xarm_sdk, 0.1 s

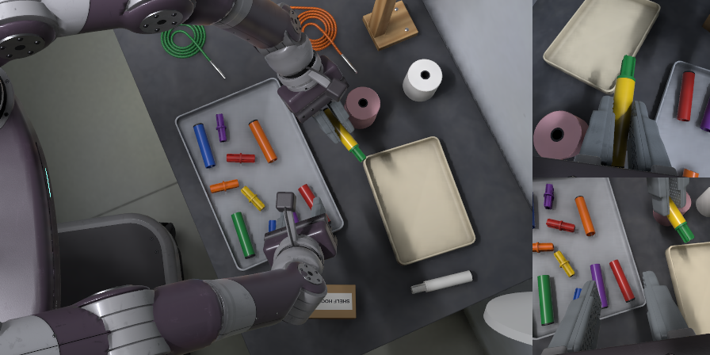R 500 7 162, 17 60 -79, 94 13 30, 43. L 583 146 118, 41 -51 -76, -87 -48 -14, 18. Base. Camera 413 -212 1370, 3 23 -97, 99 -15 0
right.set_servo_cartesian([499.6, 6.9, 162.2, 158.8, -32.7, 109.6])
right.set_gripper_position(386)
left.set_servo_cartesian([582.6, 146.1, 118.1, -169.4, -39.7, -67.9])
left.set_gripper_position(163)
base.move(0.0, 0.0, 0.0)

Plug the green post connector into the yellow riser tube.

right.set_servo_cartesian([499.5, -5.8, 161.4, 159.2, -32.5, 109.5])
left.set_servo_cartesian([611.2, 118.7, 109.6, -172.2, -40.4, -56.6])
left.set_gripper_position(0)
